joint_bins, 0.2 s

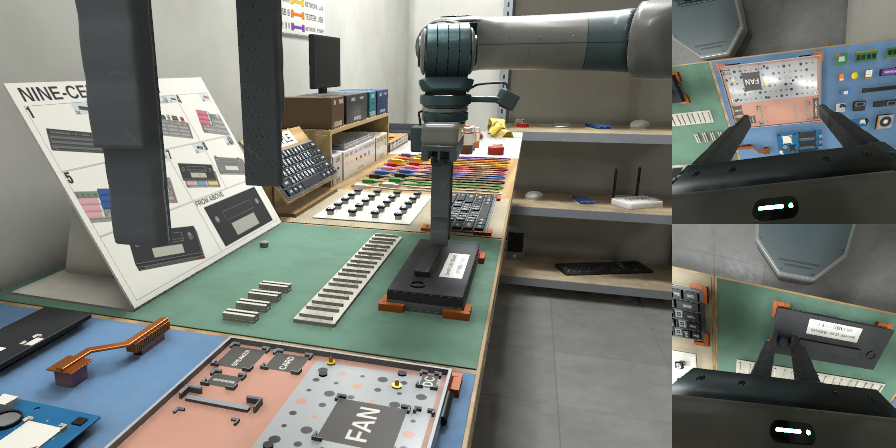R joints 91 24 -94 123 -91 86 -82, 459 -47 41, 0 0 -100, -1 100 0, 26. L joints -26 123 24 100 118 -80 22, 530 496 214, 0 0 -100, 0 100 0, 128. Torso joints 601. Base. Camera 376 781 277, 27 -93 -26, -96 -28 -1

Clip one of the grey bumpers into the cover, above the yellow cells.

128 128 128 128 128 128 128 55 128 128 128 128 128 128 128 255 128 128 128 128
